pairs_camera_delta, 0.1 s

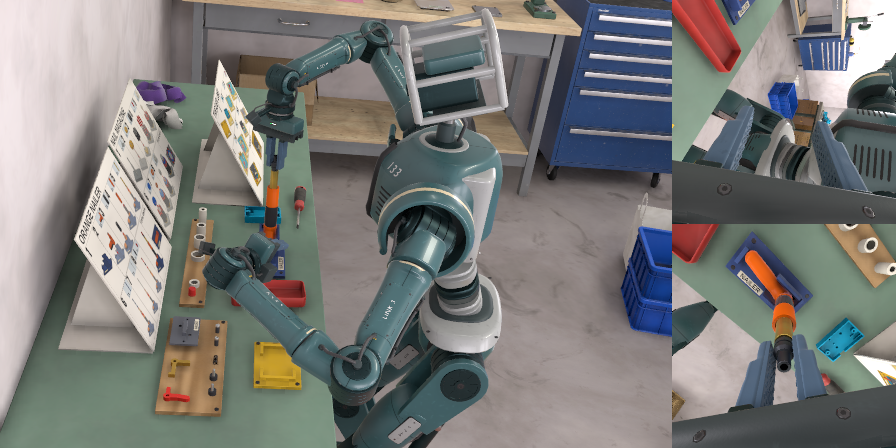R -144 -147 2117, -11 87 48, -87 -32 38, 17. L -124 69 1777, 36 -5 93, 51 -83 -24, 55. Base. Camera 1961, 11 -87 -48

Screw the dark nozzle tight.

R: position x=+0 y=+0 z=+0 grip=+15 | L: position x=+0 y=+0 z=+0 | base forward=+0 left=+0 turn_left=+0.0
